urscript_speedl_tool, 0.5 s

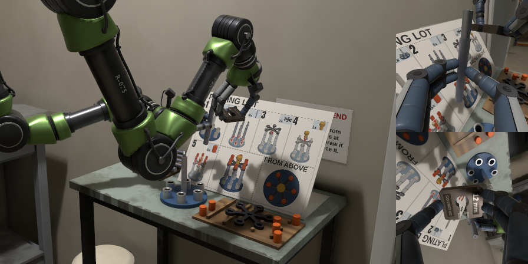R 99 285 1179, -20 94 26, -86 -4 -50, 57, tips 0 -37 144, 12 37 146, -12 37 146. L 33 335 1243, 99 13 2, 0 21 -98, 8, tips 0 12 144, 12 -13 146, -12 -13 146. Camera 1389, 1 28 96, 100 -3 0

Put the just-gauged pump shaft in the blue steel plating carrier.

speedl(in_tool([0.000, 0.001, -0.002, -0.01, 0.01, 0.00]), a=5) # right
rq_move(168) # right
set_thumb([0.000, 0.000, 0.000]) # right
set_index([0.000, 0.000, 0.000]) # right
set_middle([0.000, 0.000, 0.000]) # right
speedl(in_tool([-0.062, 0.130, -0.022, -0.17, 0.20, -0.28]), a=5) # left
rq_move(255) # left
set_thumb([0.000, 0.000, 0.000]) # left
set_index([0.000, 0.000, 0.000]) # left
set_middle([0.000, 0.000, 0.000]) # left
